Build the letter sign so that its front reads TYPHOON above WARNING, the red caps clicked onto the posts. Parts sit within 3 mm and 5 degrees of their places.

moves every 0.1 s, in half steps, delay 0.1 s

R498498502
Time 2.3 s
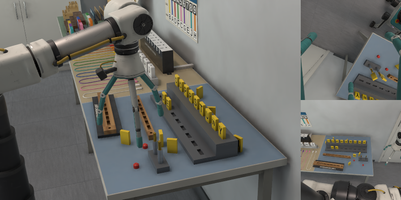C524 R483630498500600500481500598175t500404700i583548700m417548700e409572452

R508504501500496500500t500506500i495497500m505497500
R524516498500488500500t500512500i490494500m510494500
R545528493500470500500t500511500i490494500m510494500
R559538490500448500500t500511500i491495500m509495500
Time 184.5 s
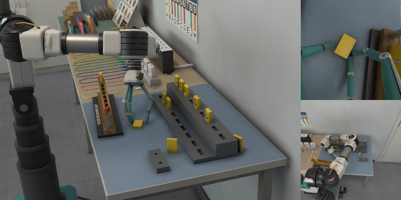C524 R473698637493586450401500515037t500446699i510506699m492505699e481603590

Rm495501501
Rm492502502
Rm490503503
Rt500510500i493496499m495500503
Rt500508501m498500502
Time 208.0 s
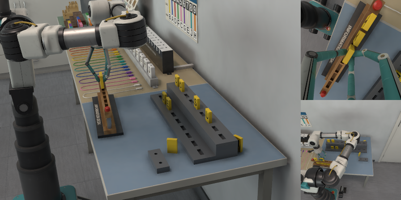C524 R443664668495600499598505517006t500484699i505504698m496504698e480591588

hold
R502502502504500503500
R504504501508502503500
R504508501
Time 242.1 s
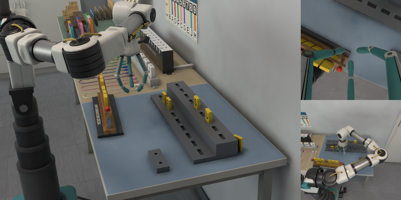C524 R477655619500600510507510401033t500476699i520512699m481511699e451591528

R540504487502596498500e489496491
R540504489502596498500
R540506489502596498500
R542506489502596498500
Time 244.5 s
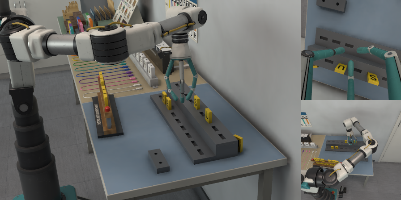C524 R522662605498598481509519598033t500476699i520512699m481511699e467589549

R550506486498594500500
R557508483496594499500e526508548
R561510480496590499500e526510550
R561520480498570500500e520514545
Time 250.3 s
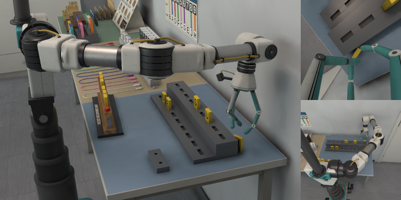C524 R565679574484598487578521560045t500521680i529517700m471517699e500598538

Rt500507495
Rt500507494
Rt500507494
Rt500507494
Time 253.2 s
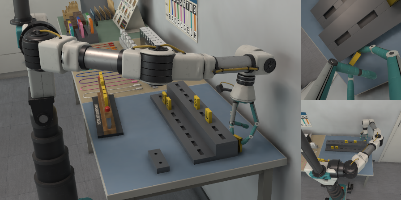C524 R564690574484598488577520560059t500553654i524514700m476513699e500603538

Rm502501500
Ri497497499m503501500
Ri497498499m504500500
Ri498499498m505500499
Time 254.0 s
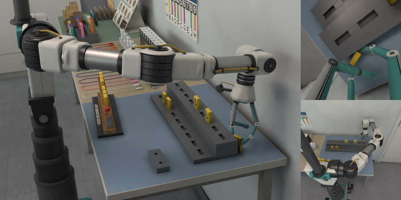C524 R565690574484598488578520560058t500553654i524513699m478514700e500603538

R531492506i496499501m502498499
R529496506i496500501m500499499
R522500505498500500500
R512502504
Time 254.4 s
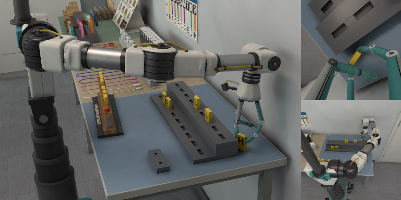C524 R570689574483598487578521560058t500553654i524514700m478512699e502603544

hold
hold
hold
hold
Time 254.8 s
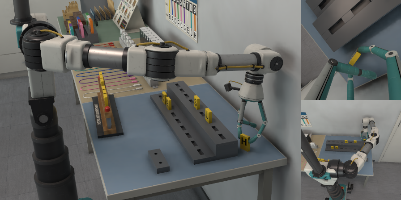C524 R571689575483598487578521559058t500553654i523514700m477512699e502604547

Ri506503500m495503500
hold
Ri505503500m495503500
Rm497502500
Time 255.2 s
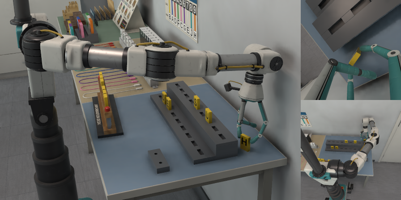C524 R571690575483598487578521559065t500553654i528517700m472515699e502604547

Ri500500499
Rm500501501
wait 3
R496478501
R496458501
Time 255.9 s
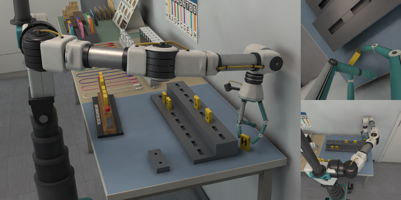C524 R571689575483598487578521559067t500553654i529517700m471516700e502604547

R496446501
R496446501
R496458501
R496470501
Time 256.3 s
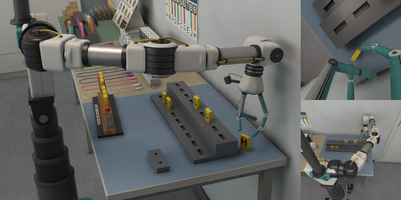C524 R571682575484598487578521560067t500553654i529517700m471516700e502601546

hold
hold
hold
hold
R498496502500486498500t500474525i489493500m511494500
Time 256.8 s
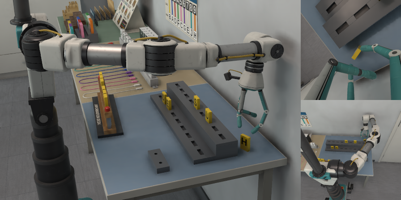C524 R571679575483598487578521559067t500553654i529517700m471516700e502599546

R497494504500470498500t500431543i494496500m507497500
R496494503503446496500t500431536i500499500m501500500
R496494503505428495500t500452516i504502500
R494496501505416493500i503502500
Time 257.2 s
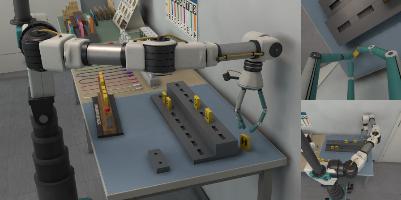C524 R572679575486598485568520570029t500489696i523513700m477513700e502598544

R494496501507410493500t500493501
R496496501507408493500
R496494501509408493500
R496494501509408495500
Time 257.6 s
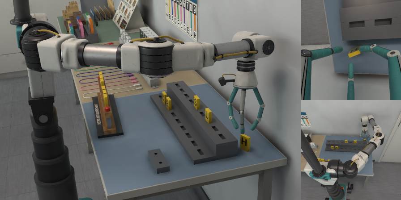C524 R572679575498599485527515595046t500471700i526515700m475515700e499597536

R496496499508408497500
R498496500508408497500
R498496500510406499500e482504465
R498496500510406501500
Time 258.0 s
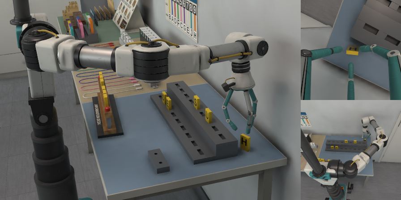C524 R572679575507599491476510597046t500470700i526515700m475515700e495597529

R500496498510406501500
R500498500510406503500
R502498498510406503500
R500500498507408505500
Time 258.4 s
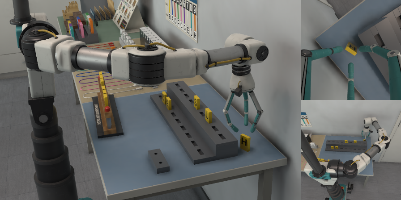C524 R573679575508600501430505571046t500470700i526515700m475515700e493598524

R502500498507408505500
R502500500507406507500
R502500502505406509500
R502500502505406509500
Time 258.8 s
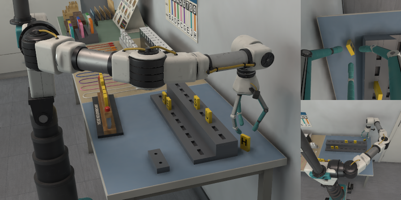C524 R573679575502600509403499526046t500470700i526515700m475515700e494600525

R501498504503406508500
R501500504501408508500
R499500504501412508500
R499500504499428508500
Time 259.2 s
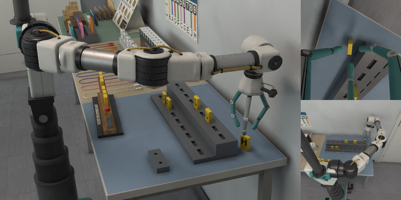C524 R573680576491599509404494473046t500470700i526515700m475515700e497602533

R497500504499444506500
R498502502500466502500
R498504502500480500500
hold
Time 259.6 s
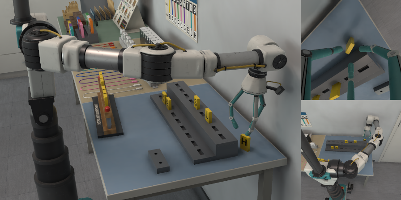C524 R573680576485599505420491441046t500470700i526515700m475515700e500602540

hold
hold
hold
R498514500499502506500t500503500i497498500m503498500
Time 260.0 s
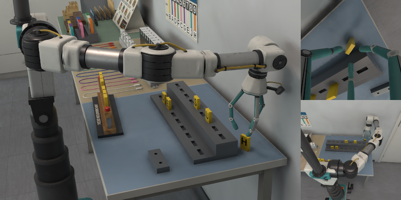C524 R573681576485599505422491438046t500470700i526515700m475515700e500602540

R498532500501504510500t500505500i495497500m505497500
R498546500501504510500t500505500m505497500
R496550501t500505500i495497500m505497500
R496540499t500505500i495497500m505497500
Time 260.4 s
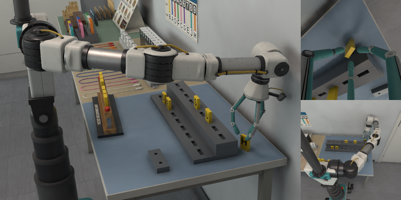C524 R573686576480598505421487440035t500476700i521512700m480512700e502605545

R494528501t500505500i495497500m505497500
R496514501t500505500i495497500m505497500
Rt500505500i495497500m505497500
Rt500505500i495497500m505497500
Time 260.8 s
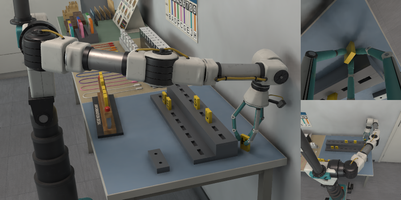C524 R573691576480598505421487440018t500484700i513508700m487508700e502608546

Rt500506500i495497500m505497500
Rt500500499i499500500m505496500
Rm506496499
Rt500500499m506495499
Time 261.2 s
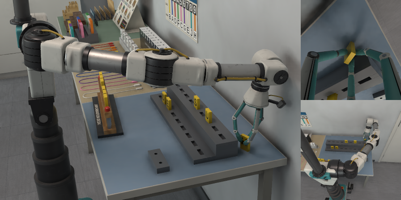C524 R573692576480598505421487440014t500484700i511507700m491506701e502608546

Rt500505499i496497498m503497498
R496484501t500510497i490493496m507494496
R496460503t500514496i485491494m512491494
R489430507t500514495m513489493
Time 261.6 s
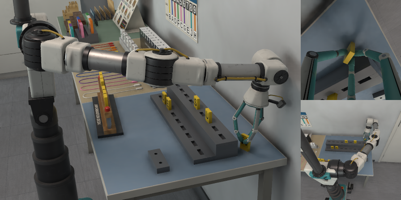C524 R573690576480598505421487440007t500485699i505505698m495505699e502607546

R476404513t500514495i492492496m511489494
R461392523500502500500t500513496i493491496m511488494
R445396531500504500500
R428408543500506500500
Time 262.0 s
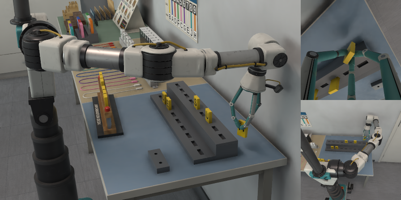C524 R570676578481598505421488440006t500485699i505505698m495505699e501602541

R408422555502510498500i493491496m509488495e474466436
R393436565502512498500
R378452571504514499500
R369464578504514499500m508487495
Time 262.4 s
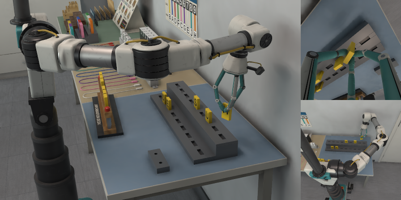C524 R556664587483598507417489445006t500485699i505505698m495505699e496596530

R365474579504516499500
R364476583504516499500i494490497
R362478583502516498500
R364480583503516496500
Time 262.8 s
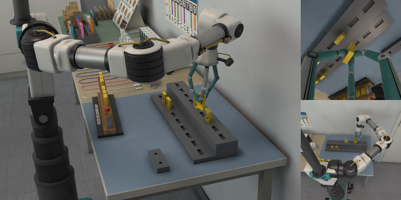C524 R534660600486598510413492452006t500484699i505504698m495504699e492594522

R362480581503516496500t500514495i495491496m507487495
R364478581504516497500e501490504
R362478581504514499500e506482513
R364480583502514498500i496491497m507487495e515480526
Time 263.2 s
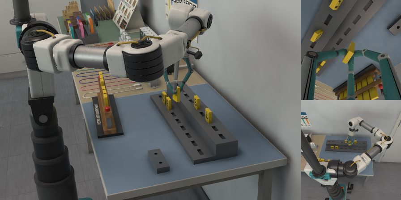C524 R513657614490599512408496460006t500484699i505504698m495503699e491593521

R364480583502516498500
R362480583502516498500
R362480581503516496500
R362480581503516496500
